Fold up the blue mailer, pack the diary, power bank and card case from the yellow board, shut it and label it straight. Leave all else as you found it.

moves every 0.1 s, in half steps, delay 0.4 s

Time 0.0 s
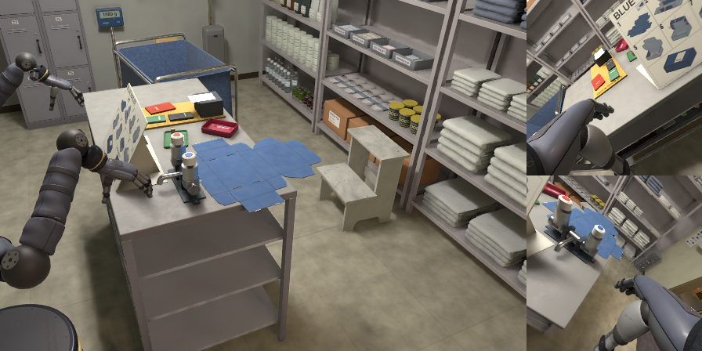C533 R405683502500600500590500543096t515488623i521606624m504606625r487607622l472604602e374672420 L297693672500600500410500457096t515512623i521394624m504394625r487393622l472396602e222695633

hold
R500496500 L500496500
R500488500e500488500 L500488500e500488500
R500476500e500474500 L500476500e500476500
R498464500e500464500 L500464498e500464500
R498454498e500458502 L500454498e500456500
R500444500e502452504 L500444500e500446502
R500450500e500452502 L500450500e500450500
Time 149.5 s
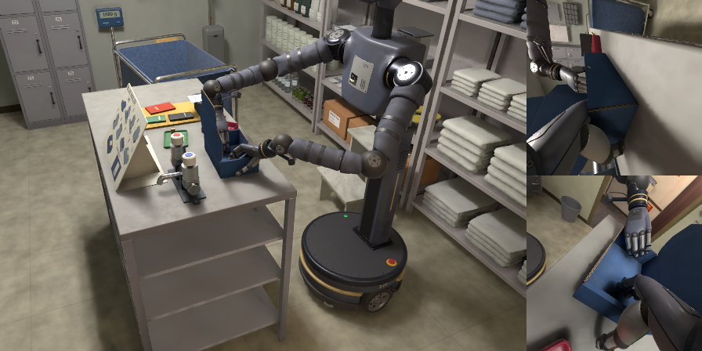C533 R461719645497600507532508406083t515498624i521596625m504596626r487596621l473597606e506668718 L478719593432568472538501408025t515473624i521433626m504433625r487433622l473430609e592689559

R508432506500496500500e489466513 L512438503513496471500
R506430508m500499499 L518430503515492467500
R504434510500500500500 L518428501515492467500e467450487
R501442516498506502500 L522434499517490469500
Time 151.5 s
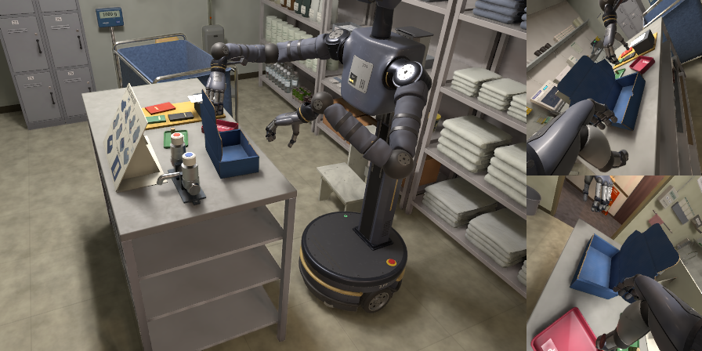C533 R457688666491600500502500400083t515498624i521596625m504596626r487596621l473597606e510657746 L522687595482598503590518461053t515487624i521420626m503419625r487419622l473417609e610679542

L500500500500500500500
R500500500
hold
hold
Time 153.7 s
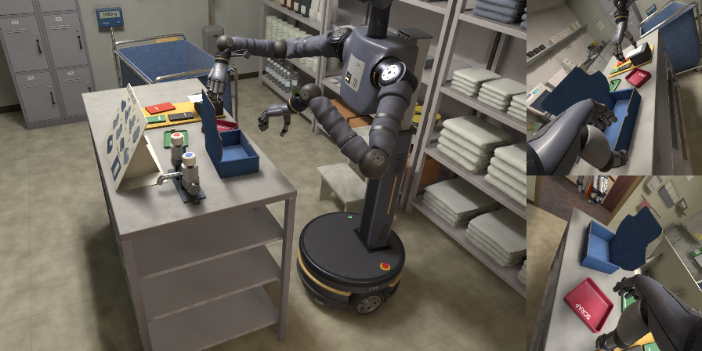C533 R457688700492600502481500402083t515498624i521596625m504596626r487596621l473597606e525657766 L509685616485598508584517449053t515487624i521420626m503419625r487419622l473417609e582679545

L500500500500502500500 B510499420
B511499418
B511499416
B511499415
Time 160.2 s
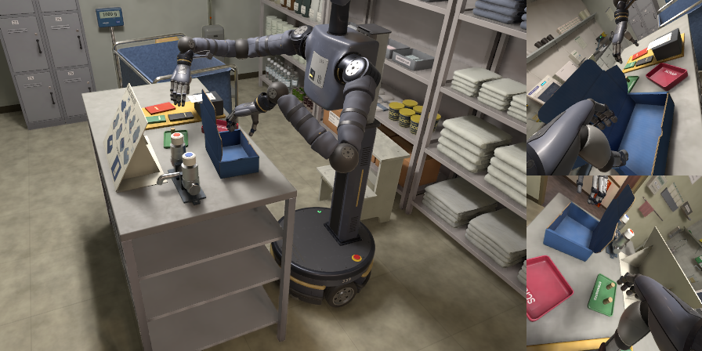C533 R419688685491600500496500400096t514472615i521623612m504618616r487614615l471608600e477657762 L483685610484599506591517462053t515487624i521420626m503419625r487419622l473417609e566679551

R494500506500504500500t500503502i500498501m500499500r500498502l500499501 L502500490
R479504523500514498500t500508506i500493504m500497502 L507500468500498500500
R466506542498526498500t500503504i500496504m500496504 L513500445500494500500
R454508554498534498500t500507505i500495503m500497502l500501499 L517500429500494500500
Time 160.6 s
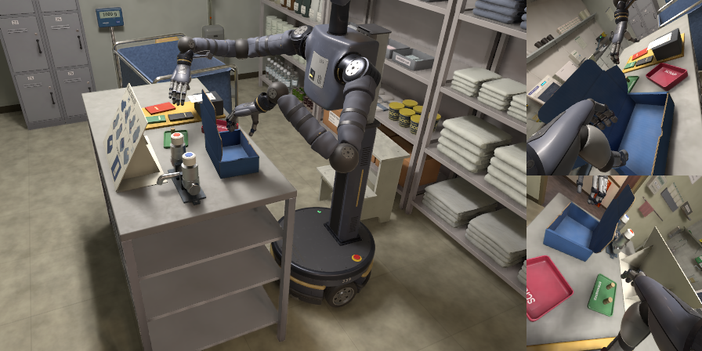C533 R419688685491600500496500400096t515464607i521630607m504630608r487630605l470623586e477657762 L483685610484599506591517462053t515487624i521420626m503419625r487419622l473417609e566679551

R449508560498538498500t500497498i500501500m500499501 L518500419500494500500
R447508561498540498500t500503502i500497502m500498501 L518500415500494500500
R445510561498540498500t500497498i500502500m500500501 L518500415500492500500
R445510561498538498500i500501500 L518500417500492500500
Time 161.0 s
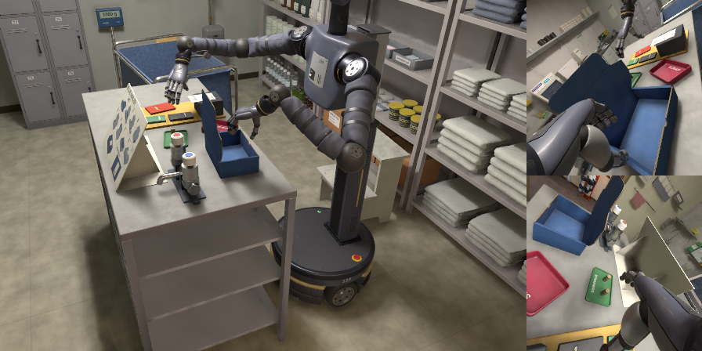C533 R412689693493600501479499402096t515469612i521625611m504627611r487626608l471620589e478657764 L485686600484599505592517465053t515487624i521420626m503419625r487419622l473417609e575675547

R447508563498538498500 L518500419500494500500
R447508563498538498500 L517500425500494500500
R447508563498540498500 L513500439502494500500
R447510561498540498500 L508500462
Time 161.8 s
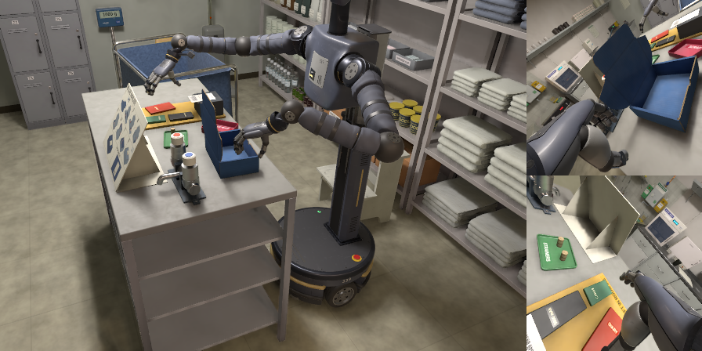C533 R389693719497600499428498430096t515468611i521626611m504626612r487626608l470622587e479656766 L492685569483598505595518473053t515487624i521420626m503419625r487419622l473417609e597661541

R491574512500508500500
R496572504
R500556500
R502530500
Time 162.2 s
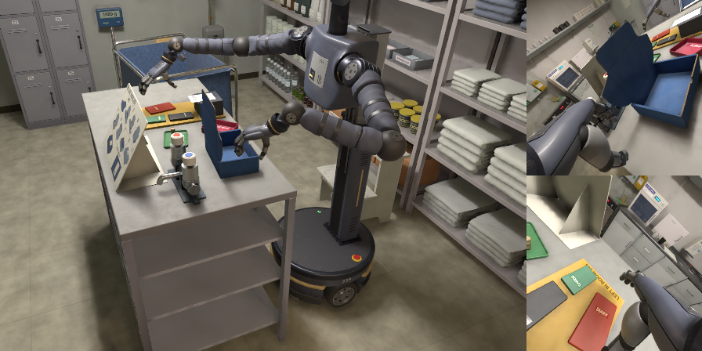C533 R382702728499600499417498445096t515468611i521626611m504626612r487626608l470622587e478657764 L492685568483598505595518473053t515487624i521420626m503419625r487419622l473417609e598661540

hold
hold
hold
R498514500
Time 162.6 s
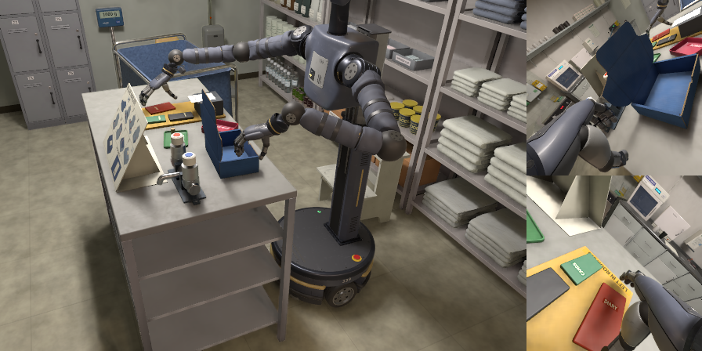C533 R381713728499600499416498445096t515468611i521626611m504626612r487626608l470622587e478662762 L492685568483598505595518473053t515487624i521420626m503419625r487419622l473417609e598661540

R498528502
R500530500
R500522500
R500512500
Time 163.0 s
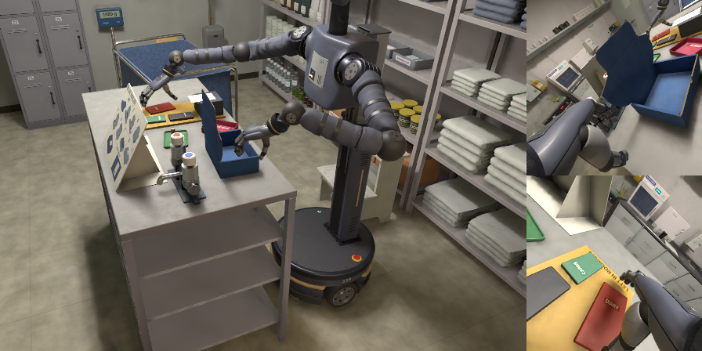C533 R381714728498600499416498445096t515468611i521626611m504626612r487626608l470622587e478662761 L492685568483598505595518473053t515487624i521420626m503419625r487419622l473417609e598661540

hold
hold
hold
Rt500505503i500493505m500494504r500496504l501495505
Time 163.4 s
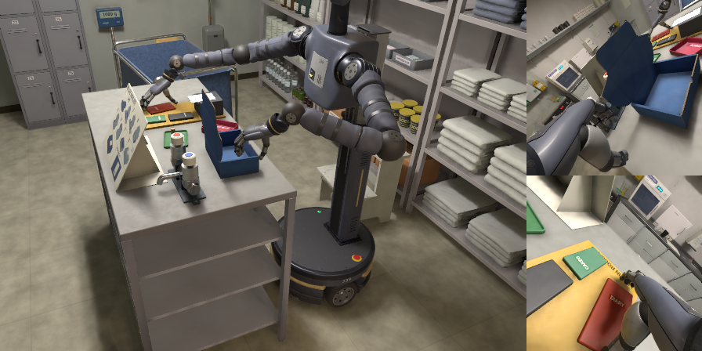C533 R381719728499600499416498445096t515468611i521626611m504626612r487626608l470622587e478664760 L492685568483598505595518473053t515487624i521420626m503419625r487419622l473417609e598661540

hold
Rt500504503i500493505m500495504r500496504
Ri500494504m500495504r500495504l501496503
Ri500495504m500496504r500494504l500496503
Rt500501501i500495503m500495503r500494504l500497503
Rt500503502i500494504m500494504r500494504l500498503
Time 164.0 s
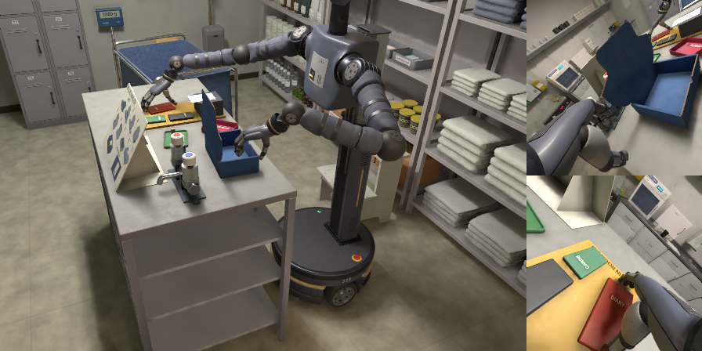C533 R381719728499600499416498445096t515472613i521619616m504621616r487623612l471617592e478664760 L492685568483598505595518473053t515487624i521420626m503419625r487419622l473417609e598661540

Rt500504503i500498501m500494503r500495503l500496504
Rt500504503m500495503r500495503
Rt500499499r500495503l500493505
Rt500506502i500492504m500498501r500499500l500493504
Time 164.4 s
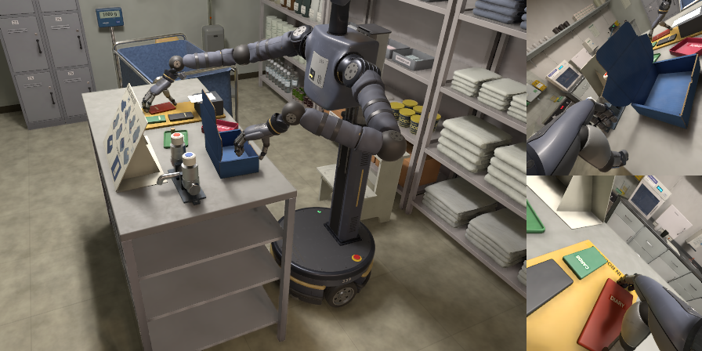C533 R381719728498600499416498445096t515474615i521614620m504615620r488616617l472614595e478664760 L492685568483598505595518473053t515487624i521420626m503419625r487419622l473417609e598661540

Rt500512504i500488504m500496500r500498501
Rt500518506i500487504m500495500r500497501
Rr500497501
R500496500t498515504m500494501r500496501
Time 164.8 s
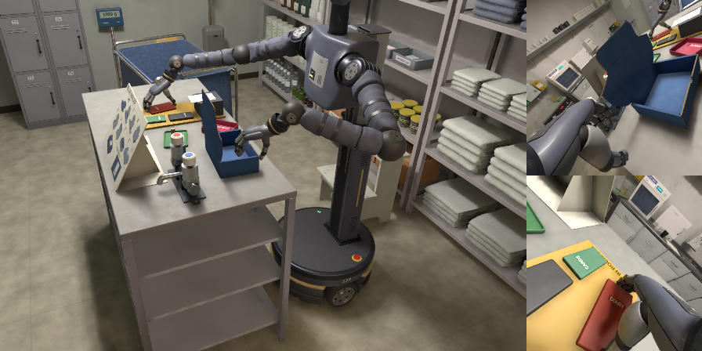C533 R381719728498600499416498445096t515475616i521613621m504613622r488612619l472606601e478664760 L492685568483598505595518473053t515487624i521420626m503419625r487419622l473417609e598661540

R498488498t498513504i499486505
R498466498t497512503
R500438500
R502436500
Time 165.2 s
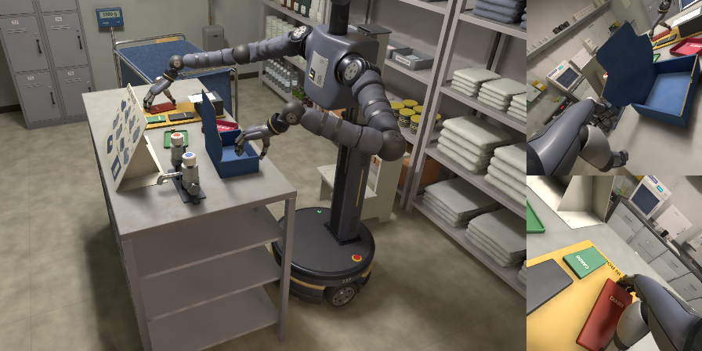C533 R382719729499600499416499445096t516479618i521614620m504614621r487613618l472603602e478664760 L492685568483598505595518473053t515487624i521420626m503419625r487419622l473417609e598661540

R502466502
R500492500t496511503i500485505m501492502r501495501
hold
hold
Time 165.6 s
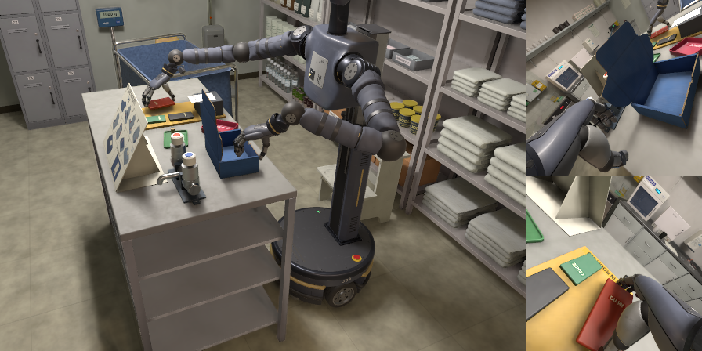C533 R381709728498600499416498445096t516479618i521614620m504614621r487613618l472603602e478660762 L492685568483598505595518473053t515487624i521420626m503419625r487419622l473417609e598661540

R500472500t495511503r501497501
R504444498500498500500
R520434489500492500500e505472524
R539444476500486500500
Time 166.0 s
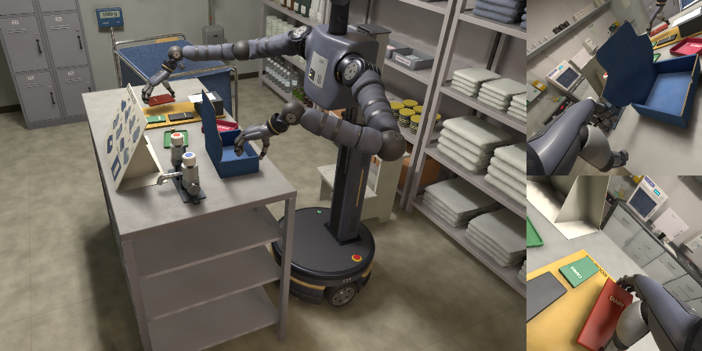C533 R381708728499600499416498445096t516478618i521613621m504613622r488613618l472603602e478660762 L492685568483598505595518473053t515487624i521420626m503419625r487419622l473417609e598661540

R564462461500476500500t498511503
R586478450500468500500
R596486446500466498500
R597486443500464498500t499510503r500496502
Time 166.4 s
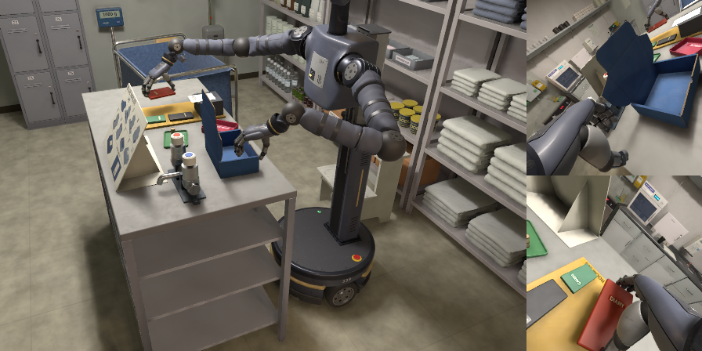C533 R385697726498600499419498441096t514478618i521613621m504613622r488614618l472603602e479655767 L492685568483598505595518473053t515487624i521420626m503419625r487419622l473417609e598661540

R595486442498464498500
R595488442498464498500
R595488442500464500500t499510503r500495502
R596488444500464500500
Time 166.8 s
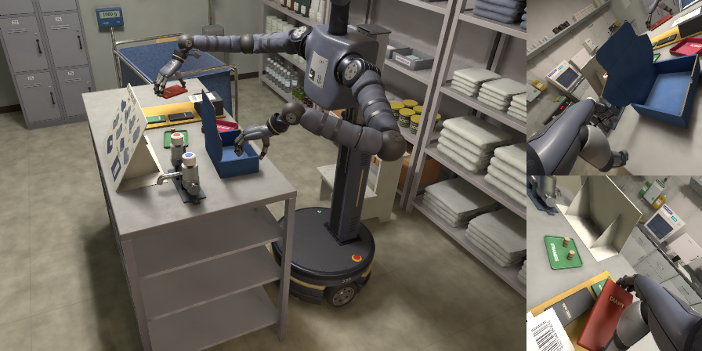C533 R404692715499600499436499423096t514478618i522613621m504613622r488614618l472603602e485655775 L492685568483598505595518473053t515487624i521420626m503419625r487419622l473417609e598661540

R596486444500464498500e506490510
R596486444500464498500e502494504
R595486442498464498500
R593488440498464498500
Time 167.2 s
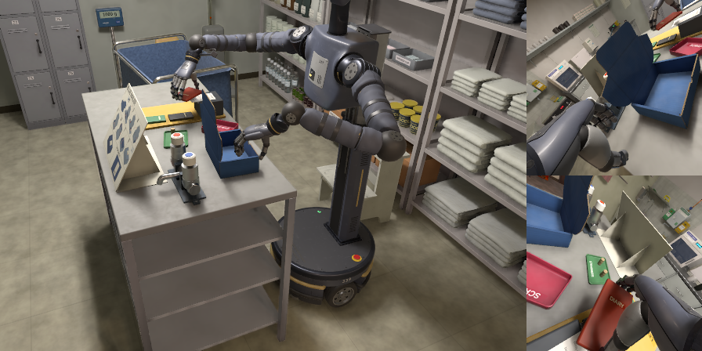C533 R424690702498600499458498409096t515478618i521613621m504613622r488613618l472603602e489655780 L492685568483598505595518473053t515487624i521420626m503419625r487419622l473417609e598661540

R585492438500464498500
R577496432500466500500
R567504423500468500500t497509503r500495502
R554512413500470498500
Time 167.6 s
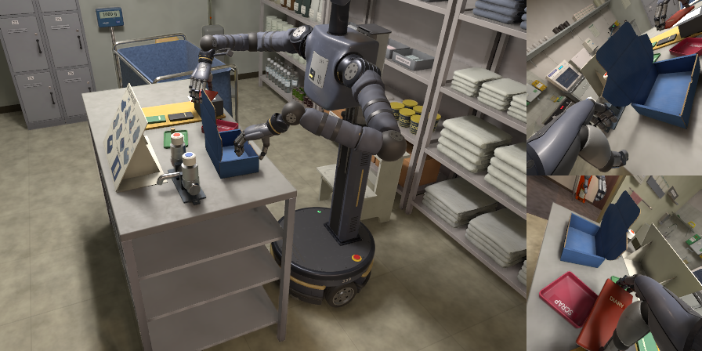C533 R445687690499600498484498401096t515478618i521613621m504613622r488613619l472603602e489655779 L492685568483598505595518473053t515487624i521420626m503419625r487419622l473417609e598661540

R540520404500472498500
R529526401498474500500e458526412
R525530397498476500500
R525528397500476500500
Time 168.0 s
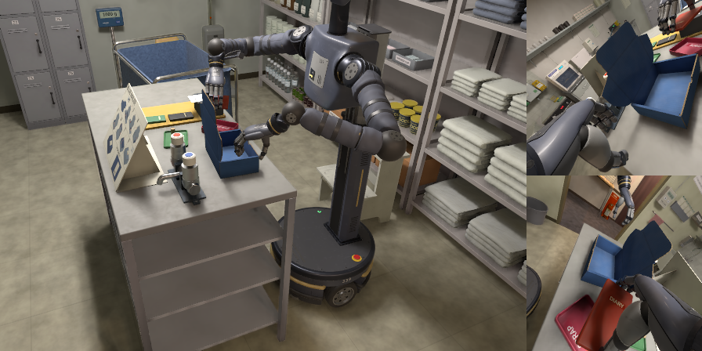C533 R459688674500600499508499400096t515477618i521612621m504612622r488612619l472603602e482660769 L492685568483598505595518473053t515487624i521420626m503419625r487419622l473417609e598661540

R527526395500480500500
R525520395498484500500
R525516395
R523514397498496502500
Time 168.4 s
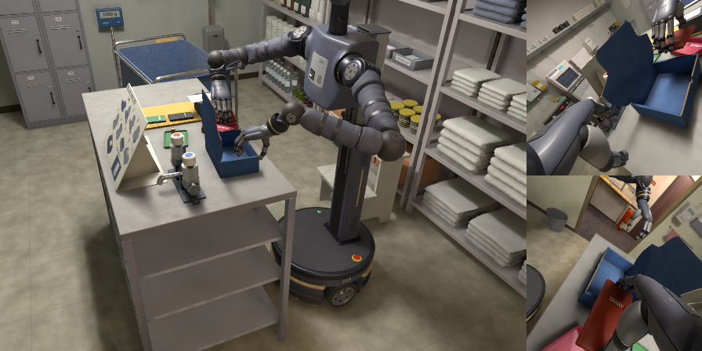C533 R465694652501600499527499404096t515477618i521612621m504612622r488612619l472603602e474666749 L492685568483598505595518473053t515487624i521420626m503419625r487419622l473417609e598661540

R518526415
R509544440
R503564468
R499576488
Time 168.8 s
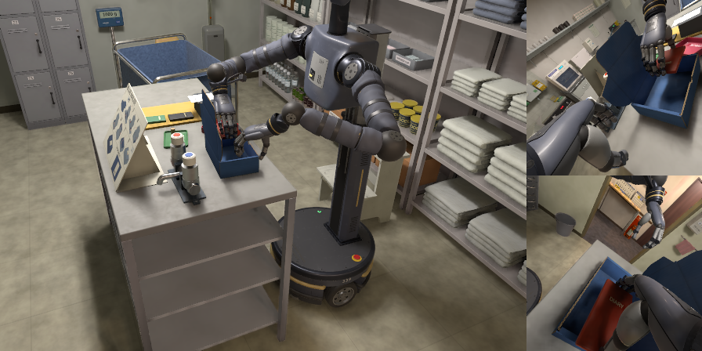C533 R470698629501600499534498406096t515477618i521612621m504612622r488612619l472603602e471669727 L492685568483598505595518473053t515487624i521420626m503419625r487419622l473417609e598661540

R498574498
R500566500500500500500
R500544500
R500524502
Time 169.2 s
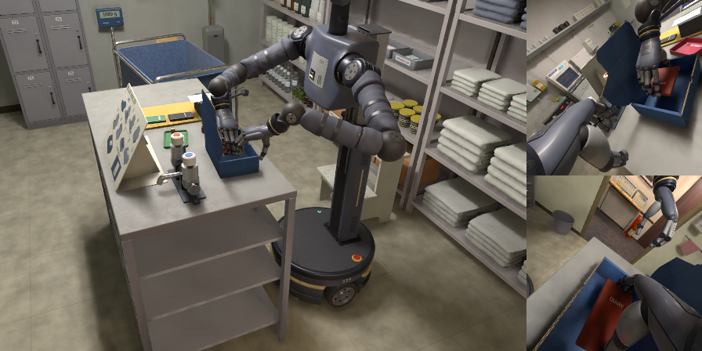C533 R471711620501600498534498406096t515477618i521612621m504612622r488612619l472603602e474675720 L492685568483598505595518473053t515487624i521420626m503419625r487419622l473417609e598661540

R500508502
hold
hold
hold
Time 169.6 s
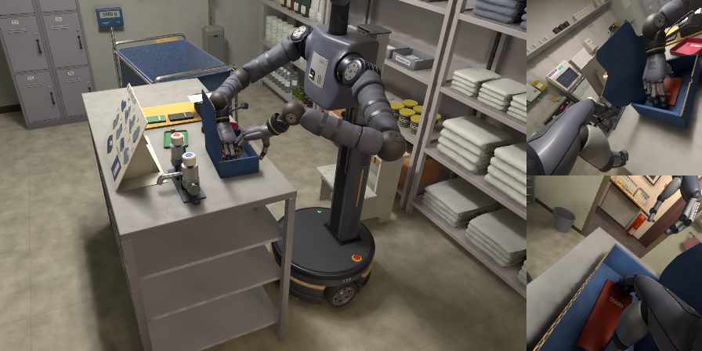C533 R471721620501600498534498406096t515477618i521612621m504612622r488612619l472603602e476679719 L492685568483598505595518473053t515487624i521420626m503419625r487419622l473417609e598661540

Rt498506502i500494502m500496501r500497501
Rt499500500i500499500m500500501r499500500
Rt500498499i500501499m500502499r500502499l500502499
Rt500497498i500503499m500503498r500503498l500503498
R500502500t502496498i500504498m500504497r500504497l500505497
Rt500495495i500508494m500507494r500507494l500510493
R500500500t498496496i500507494m500507494r500508494l500510492
Rt497499498m500505496l499509493
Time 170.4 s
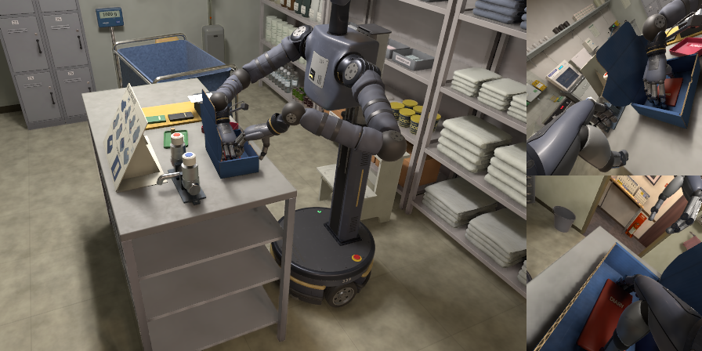C533 R471721620501600499534499406096t515475617i521614620m504614622r487614618l472604602e476679720 L492685568483598505595518473053t515487624i521420626m503419625r487419622l473417609e598661540

Rt500501500i500502498r500503498l499505495
hold
R500490500l500501499
R500472500e490482502
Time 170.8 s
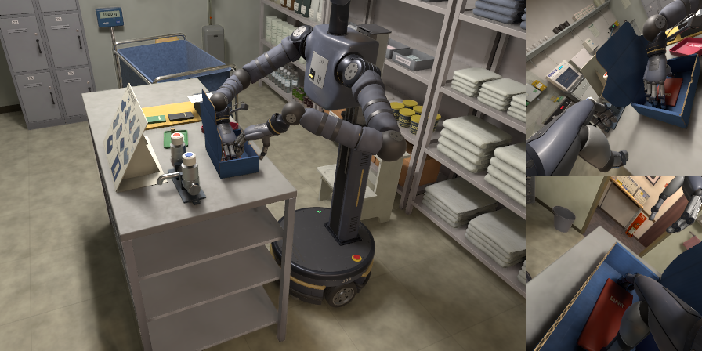C533 R471722620501600498534498406096t514470613i521621614m504621616r487622612l472615594e476679720 L492685568483598505595518473053t515487624i521420626m503419625r487419622l473417609e598661540

R500448500
R500428502
R500420504
R498426510
